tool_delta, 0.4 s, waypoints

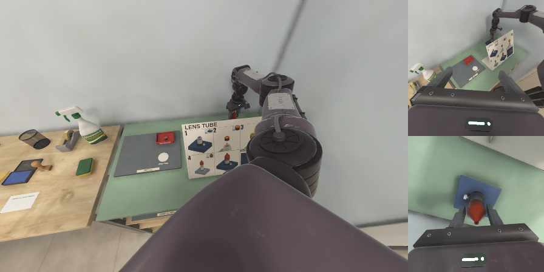R 194 607 661, 0 100 -1, -86 0 -52, 49. L -402 146 117, 43 57 70, 82 7 -57, 110. Base. Head -50 51. Camera 709, 0 77 63, 100 0 0

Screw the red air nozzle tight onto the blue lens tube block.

R501500499500500403500 L500500500500500500500 B500500500
